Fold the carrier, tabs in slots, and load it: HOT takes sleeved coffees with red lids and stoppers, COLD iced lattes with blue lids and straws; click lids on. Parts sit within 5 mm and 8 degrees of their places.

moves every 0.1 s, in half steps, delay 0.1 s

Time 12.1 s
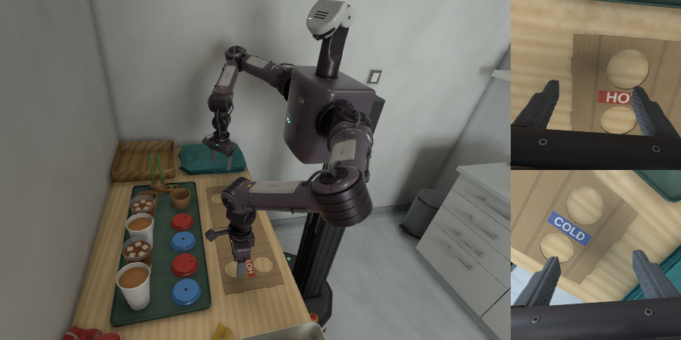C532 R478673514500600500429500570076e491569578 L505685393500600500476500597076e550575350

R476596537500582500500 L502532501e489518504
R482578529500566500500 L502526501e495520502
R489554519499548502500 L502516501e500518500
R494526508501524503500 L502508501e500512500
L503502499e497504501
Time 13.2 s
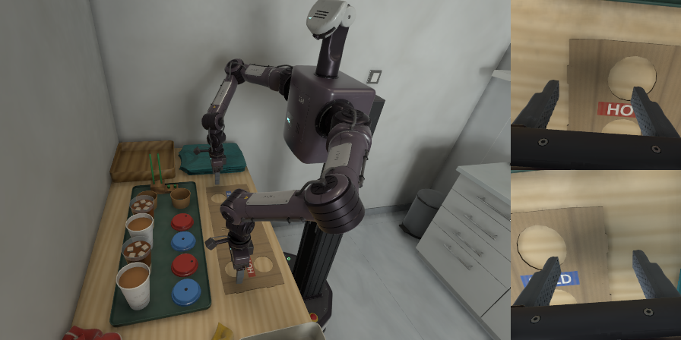C532 R473692521500600500476500597076e491578579 L505692393500600500476500597076e549579351

R504496500 L503500499
hold
R502498501 L503498499
hold
hold
R505528494 L507528495
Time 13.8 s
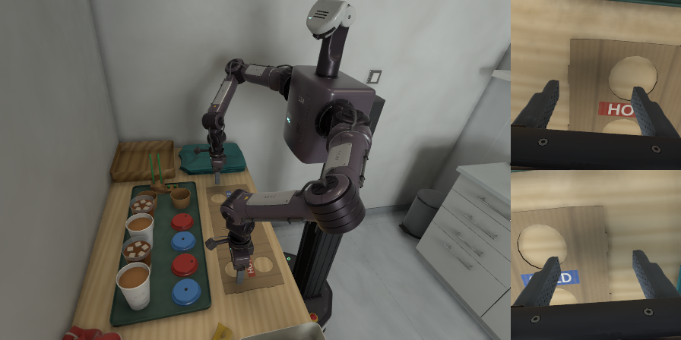C532 R473692521500600500475500597076e491578579 L505692393500600500476500597076e549579351

R509554486 L513556491
R509560486500498500500 L513562491
R505552489 L510552494
R504540495 L508540497
R504528500 L504526500
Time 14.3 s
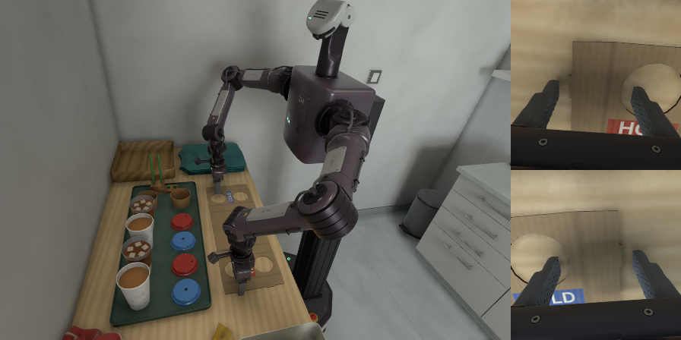C532 R475706517500600500475500597076e488586572 L508706391500600500476500597076e547585353

R504514502 L502512501
L502504501500498500500
L501504503500498500500
hold
R503504504501500498475 L502504501500500500475
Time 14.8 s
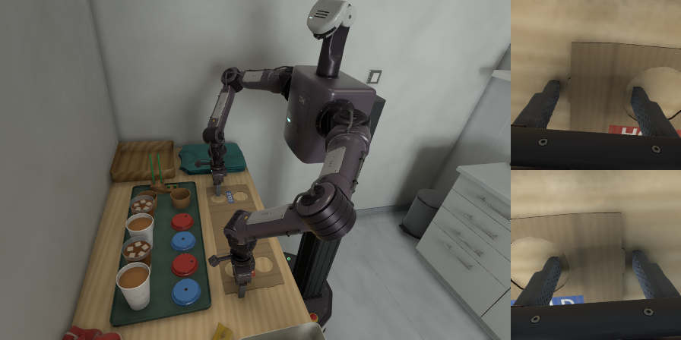C532 R475707517500600500475500597076e488587572 L508707391500600500475500597075e547586353

hold
hold
hold
R503504504500500500500
hold
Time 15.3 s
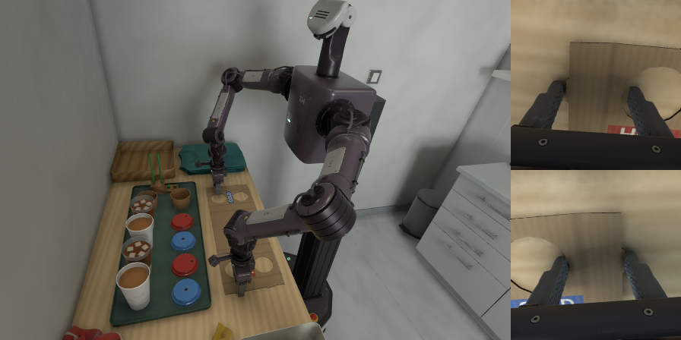C532 R475707517500600500475500597059e488587572 L507707391500600500475500597059e547586353

hold
hold
R503504504502500501500
R503500504508500502500 L502500501492500498500
R503494504516500503500 L502496501484500497500
R504492502524500505500 L502492501477500493500e450504525
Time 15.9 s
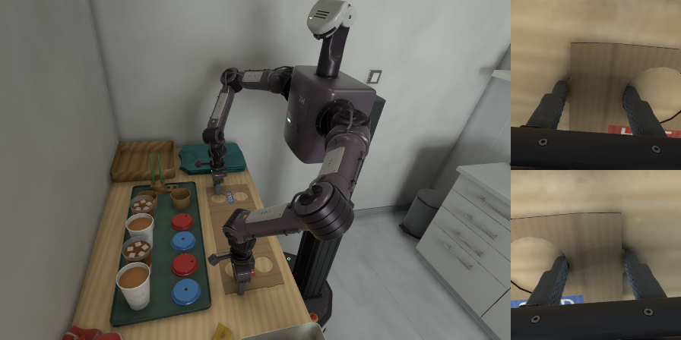C532 R475706517499600505475495597059e486587569 L507707391501600495475505597059e544586354

R502488501528500507500 L502488501472500493500e440504533
R502488501530500508500 L502488501470500492500
R502488501530498508500 L502488501469500492500
R503488499530498508500 L502488501469500492500
R503490499530498508490 L502490501470500492500
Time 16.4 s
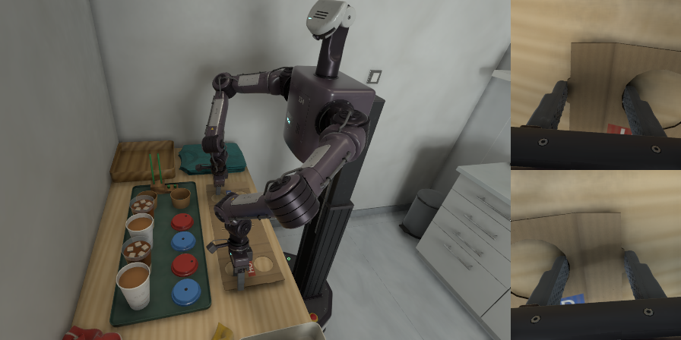C532 R475703517492595531476468592059e479590552 L507704391508594468476533591058e528589365

R502492501523498507500 L502492501476500495500
R502494501516498503500 L502494501484500497500
R502496501510500503500 L503496499492500498500
L503498499
hold
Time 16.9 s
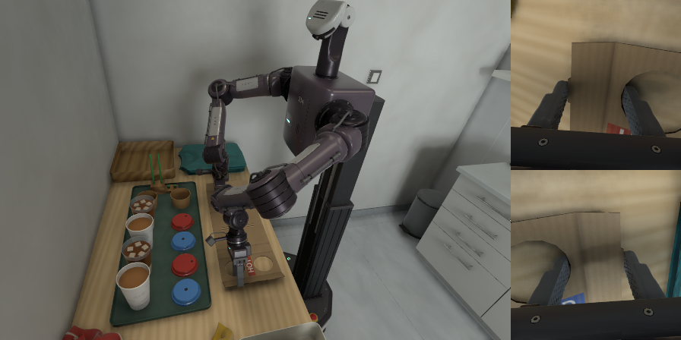C532 R475702517489589544478455586058e477593542 L507703392511590457478544587058e522592372

R501500503 L503498499498500499500
hold
hold
hold
R501500503500500500510 L503500499498500499510
R501500503500500500506 L503500499498500499506
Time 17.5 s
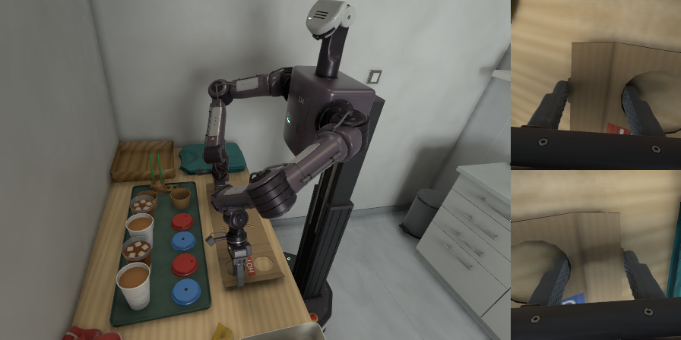C532 R475702517489589543478455587058e477593542 L507702392511589456478545586058e522592372

hold
L502500501500500500500
R503490493e496492485 L498492508
R506472483e490470475 L496470513e488480507
R507458486499506502500e489458481 L499456515501494503500e488470503
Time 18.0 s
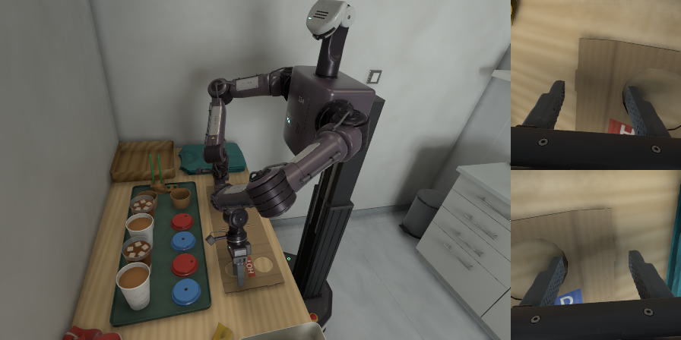C532 R475699515489589543478455586064e476589540 L507700393511589456478545586064e521590373

R509456500496518505500e491454505 L508454506502482505500
R513466515490534506500e498462532 L519468493506464510500
R515484525485552508500e508482562 L527486486510448516500
R517498530480564510500e518494577 L531498482511436519500
R518506533479568512500 L531504482513430519500
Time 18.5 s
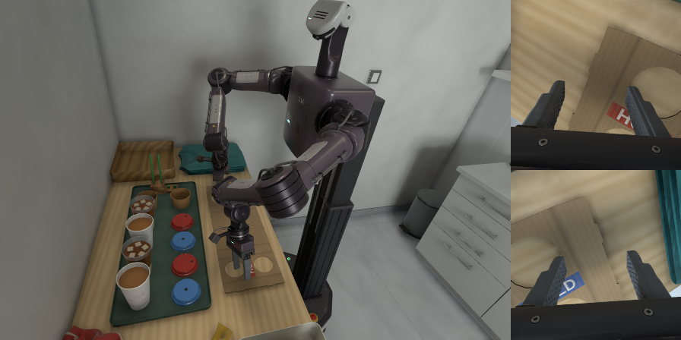C532 R478693519498593536515465592064e477582551 L512693391516593468442535573064e530585363

R518506533479570512500 L529506481513430519500
R516506532480570510500e545508592 L529506481512430521500
R513506533479570512500 L529506481512430521500
R515506534481570513500 L527506480512432521500
R514504531481568513500 L527504480513432519500
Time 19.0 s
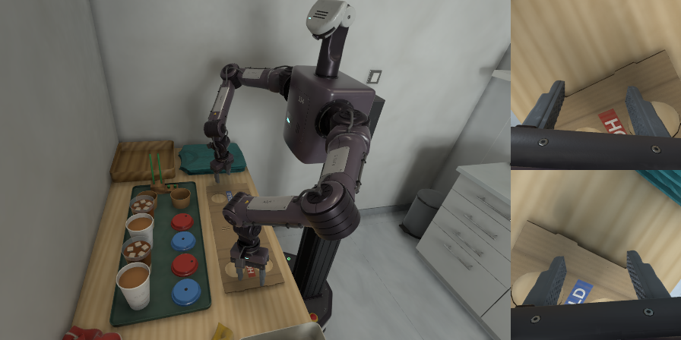C532 R482695528504599515574487566064e490582577 L519695385511599489403513521064e554584350

R512504530481566511500 L526504479511434519500
R509504527482556509500 L519504483509444518500
R506504520486542507500 L515502487507458512500
R503502512491526505500 L511500492505474507500
hold
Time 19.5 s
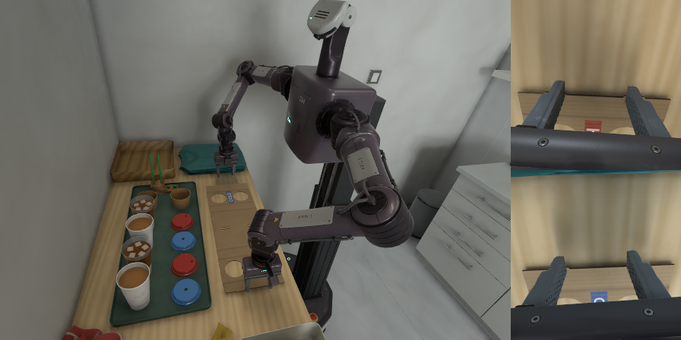C532 R484696534500600500597500526064e505582591 L524696381500600500403500475064e573581347

L500500500
hold
R502498501
R504498502500500500460 L504500502500500500460
R504498502500500500460 L504500502500500500460
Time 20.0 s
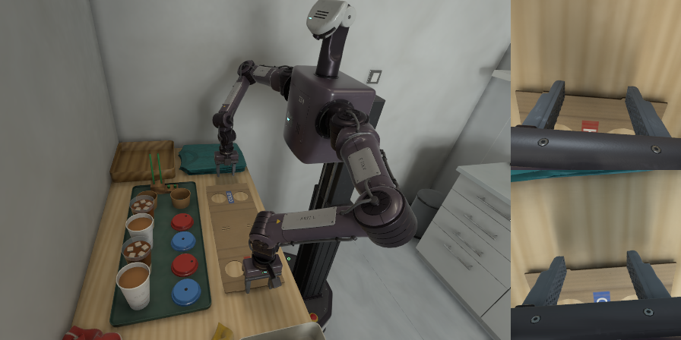C532 R484696534500600499597500525064e506582591 L524696381500600500403500475064e573581347

R502500501500500500460 L502498501500500500460
hold
L502500501499500502460
R502498501500500500460 L502500501499500502460
R502498501500500500460 L503498499500500500470
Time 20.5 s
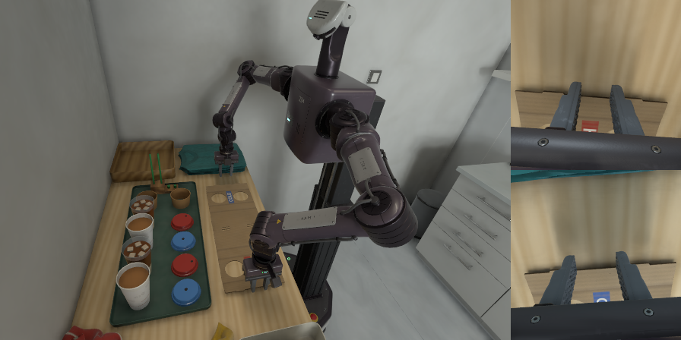C532 R484696534500600499597500525027e505582591 L524696381500600500403500475024e573581347

hold
L502500501
hold
hold
hold
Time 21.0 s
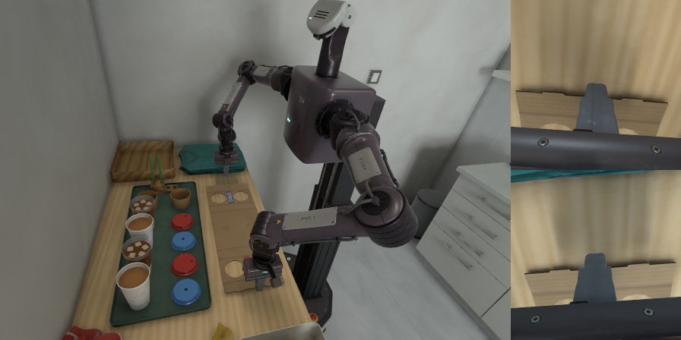C532 R484696534500600499597500525000e505582591 L524696381500600500403500475000e573581347

R504510497 L501508503
R505528494 L501526507
R507540490 L500540509e464514505
R506544487502500501500e470516475 L497546510500502500500
R505536485 L496538513
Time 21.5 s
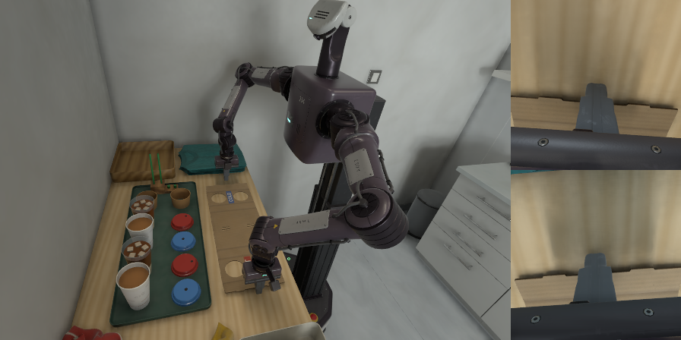C532 R485704532500600500597500525000e501585587 L523704383500600500403500475000e567584347

R506520483 L498522519
R507508486 L499506517
hold
R504492497 L502492505
R503478495 L499478506
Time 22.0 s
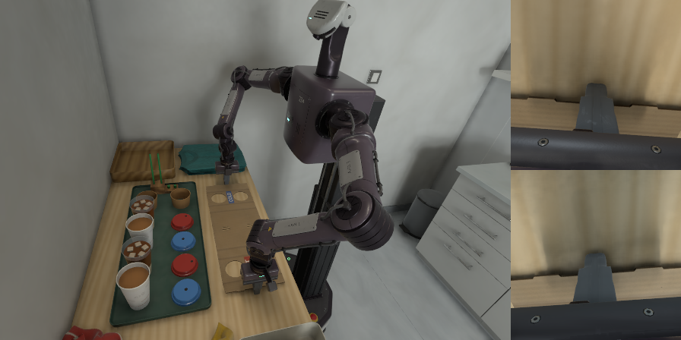C532 R486706529500600501597500525000e498587585 L523707385500600500403500475000e564586348

R503462490 L497462510
R505450485 L497450516
R508442479 L496440522
R508436473 L495436529
R509436467 L493438532
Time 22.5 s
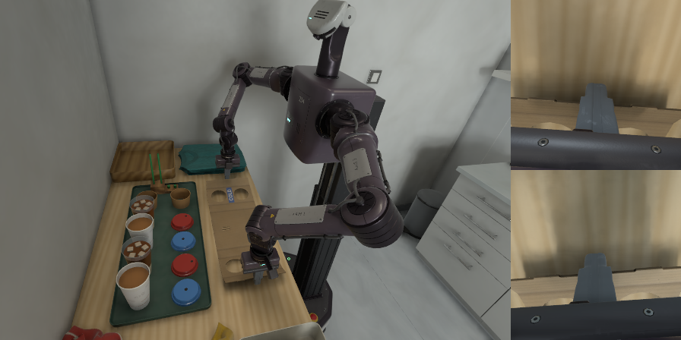C532 R487693526500600501597500525000e500582587 L522693388500600499403500475000e567582347

R511440463 L491440538
R511444459500500500500 L489444541498500499500
R513448455505500503500e457486460 L489448546494500499500
R512456457508500502500 L489456546492500498500
R510464460508500502500 L492462540490500497500e429490515
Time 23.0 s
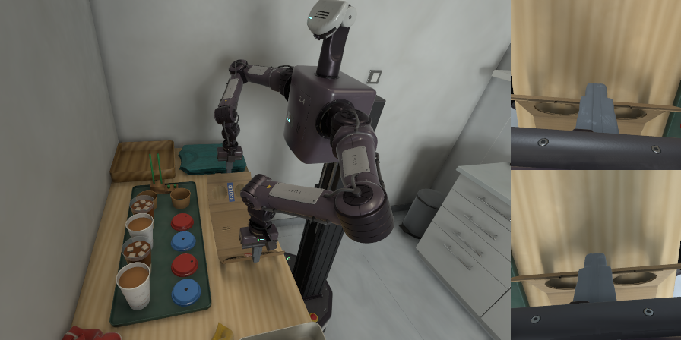C532 R489678516499600505597500525000e492579580 L519679399501600495403500475000e559580348

R507480477513500504500e450484434 L498480523485500495500e418482523
R504502500524500505500e444480418 L504502502477500493500e409486532
R500524518534500507500 L506524483467500491500
R496542527543500512500e448522377 L509542476457500488500e380520569
R496554522538498509500e462534384 L508554479462500491500e391522579
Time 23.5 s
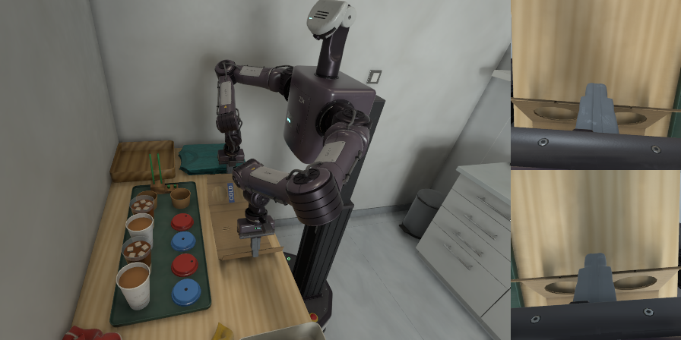C532 R489681517492595532597500525000e478578556 L520681398508595469403500475000e533580360

R498562513522498506500e483540425 L503562488478500496500
R502566501507500503500 L499564502
R506562487 L498560514
R509552477 L495552524500500500500
R511542472 L494544531
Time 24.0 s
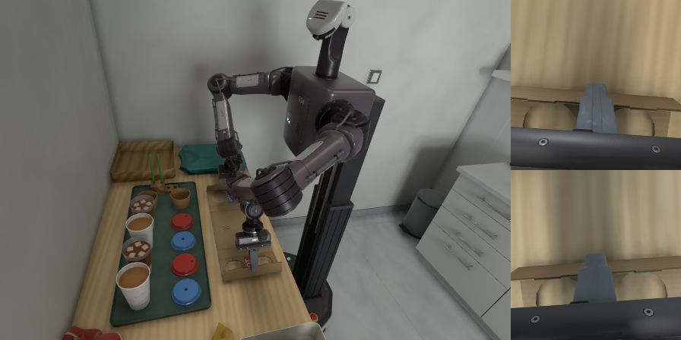C532 R489697516489590541597500526000e476589542 L519697398511590459403500475000e522589371

R510536474 L495536529
R509536477 L497534525
R505528485 L499528517
hold
R504504497 L500504504
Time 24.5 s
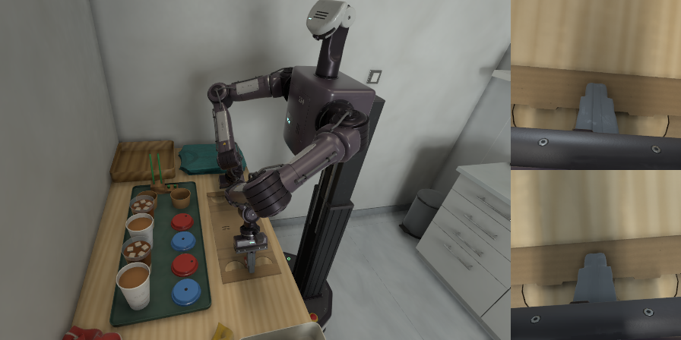C532 R490704512489590541597500526000e477595536 L518704402511590458403500475000e520595376

hold
R503502499
hold
R501492503 L502494501504500502500
R499474511496500498500 L503476493
R497462521490500497500 L507462481510500503500
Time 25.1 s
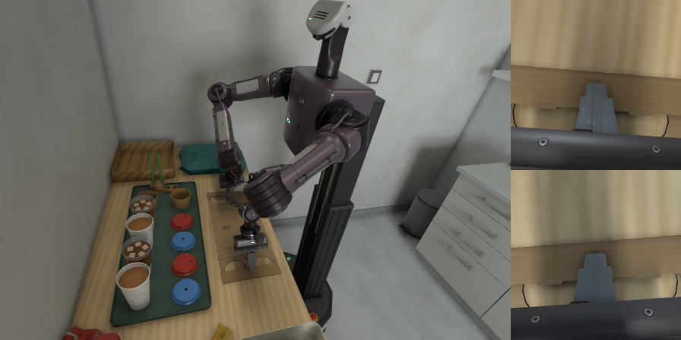C532 R490702513489591540597500526000e477593538 L518702402510591460403500475000e521593374

R495458529482500496500 L508458473518500504500e553448430
R495462533475500492500 L512462470528500507500e585442414
R494472537467500491500 L514472467534500507500
R495482533464502492500 L513482468536500508500
R496492527470500492500e569484615 L508490475529500509500e621488447
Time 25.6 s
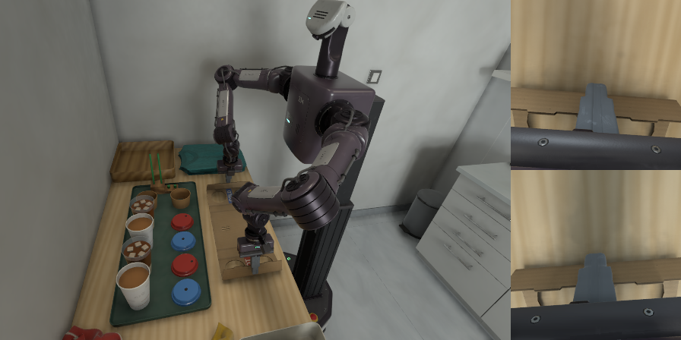C532 R488693521496599516597500525000e486581570 L521694393505599485403501475000e547580352

R495498520480500495500e554498572 L504496482519500507500e585500470
R497500510 L503500490
hold
hold
L502500501500500500500
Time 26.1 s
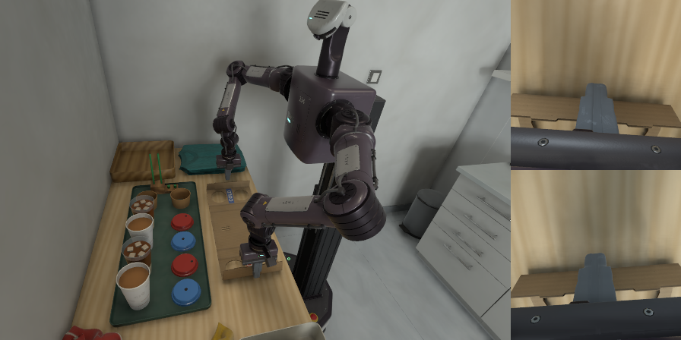C532 R487693524498600507597500525000e493581580 L521693391502600493403500475000e558580348

L504498502
hold
R505500504 L504498502
L504498502
hold
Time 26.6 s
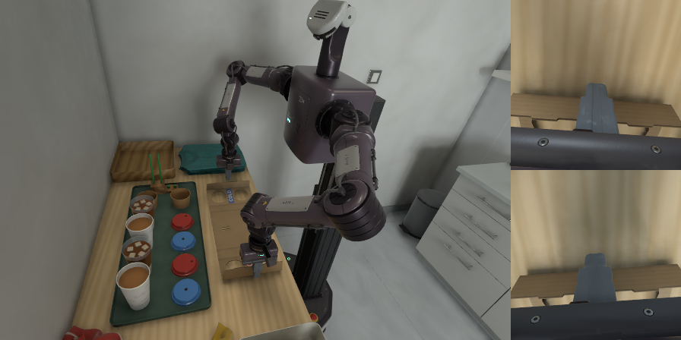C532 R487693524498600507597500525000e493581580 L522693391502600493403500475000e558580348

hold
R504524497496500500500 L501524503504500502500
R504548491492500498500 L501548507508500502500
R505554489490500497500e505536498 L501556512510500503500e497532507
R504548487492500498500e506536496 L498548514507500503500e495532506
R507528486 L499526517504500502500
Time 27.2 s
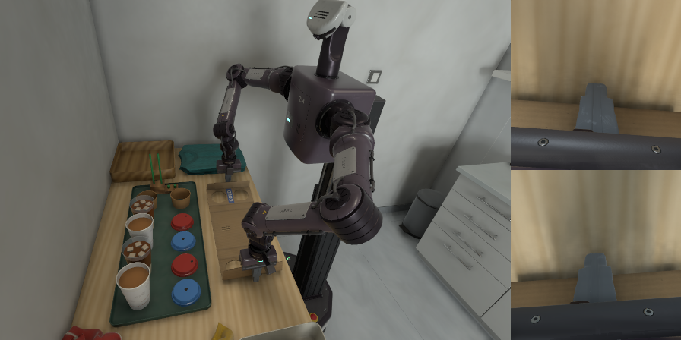C532 R488703522500600502597500525000e494587580 L521703393500600498403500475000e557586349

R506504483 L496504518
R505482485504500502500 L497484516496500500500
R504468487505500503500 L498468513492500498500
R506456478505500503500 L497456521492500498500
R508450473508500502500 L495450529492500498500
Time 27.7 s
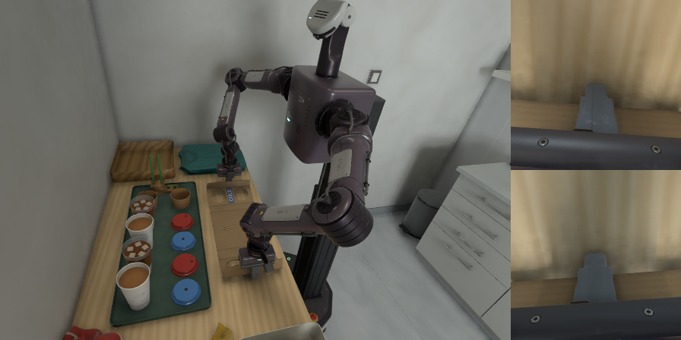C532 R489701518499600504597500525000e491587576 L520701396501600495403500475000e553586351

R512446461 L492446540
R514448451502500501500 L487446549
R515454441496500500500e472488458 L484454561504500500500
R518464433490500497500 L482466569508500502500e451492519
R521478428487500496500 L483478574512500503500
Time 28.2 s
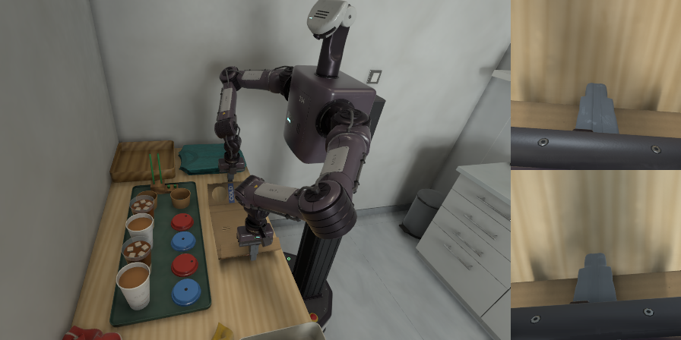C532 R492687507498600506597500525000e484584567 L517687408502600494403500475000e543584354

R523490424484500497500 L483488576518500504500
R522504422476500495500 L485504577524500505500
R523516424469500492500 L485516577531502508500
R521524428465500490500 L484524575535500510500
R520530434464500492500e516528517 L484530570535500510500
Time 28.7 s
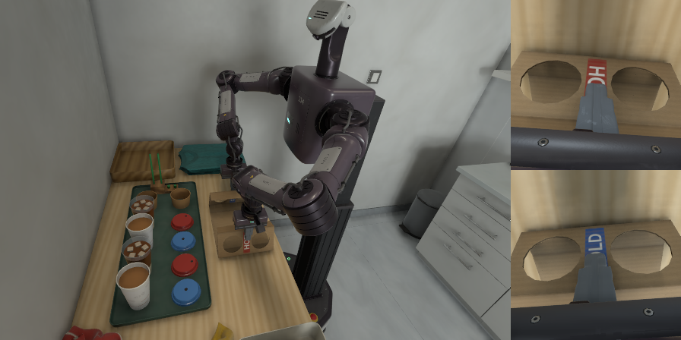C532 R497688486504599485597500525000e484590565 L512688429496599515403500476000e542589356

R515532445468500493500 L486532558531500508500
R512526461474500494500 L490524540525500508500
R501502498482500496500 L500502500517500506500
R494478537488500497500 L513480464512500503500e553474472
R487472560487500496500 L519472442513500504500e574462466
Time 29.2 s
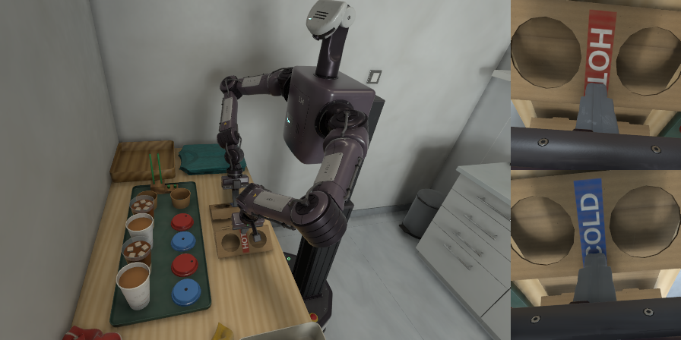C532 R499692478510592462597500526000e490592573 L510693437490592537403500476000e551590352

R487478569482500496500 L520476434520500505500
R485484573476500495500 L521484433526500506500
R484492570470500492500 L519492432530500508500
R482500569465500490500 L518498431534500507500
R483504567465500490500 L518504433536500508500
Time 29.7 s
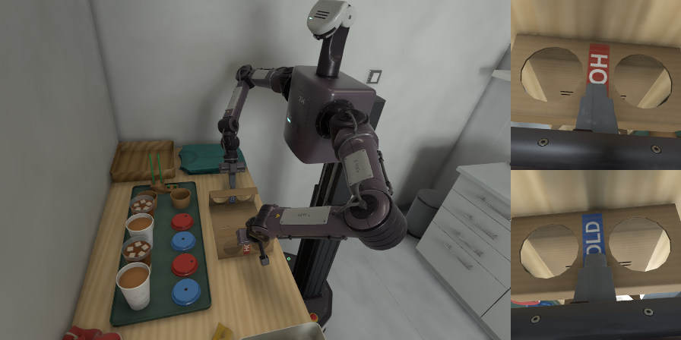C532 R495688496515581443597500525000e509585593 L515688419485581557403500475000e575583347

R485506559467500491500 L516506443533500509500
R491506547472500493500 L513506453528500507500
R496504527484500497500 L508504475516500503500
L505500494
hold
